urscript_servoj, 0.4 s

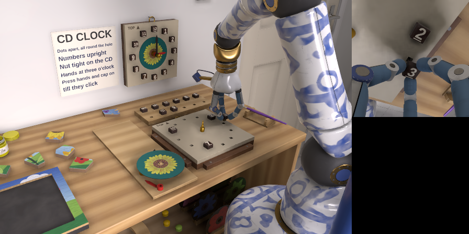R joints -55 20 -73 117 17 56 63, 428 -68 62, 0 -10 -100, 3 -100 10, 19, tips 0 -15 146, 16 9 146, -16 9 146. Torso joints 378. Base. Camera -166 559 489, 71 -53 -46, -58 -81 3
servoj([-0.9607, 0.3572, -1.2672, 2.0354, 0.3010, 0.9854, 1.0957])
rq_move(222)
set_thumb([0.000, -0.015, 0.146])
set_index([0.016, 0.009, 0.146])
set_middle([-0.016, 0.009, 0.146])
set_torso([0.378])
set_base([0.000, 0.000, 0.0000])

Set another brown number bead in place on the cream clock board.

servoj([-0.9634, 0.3790, -1.2564, 2.0563, 0.3052, 0.9466, 1.1028])
rq_move(249)
set_thumb([0.000, -0.015, 0.145])
set_index([0.011, 0.007, 0.144])
set_middle([-0.010, 0.007, 0.144])
set_base([0.000, 0.000, 0.0001])
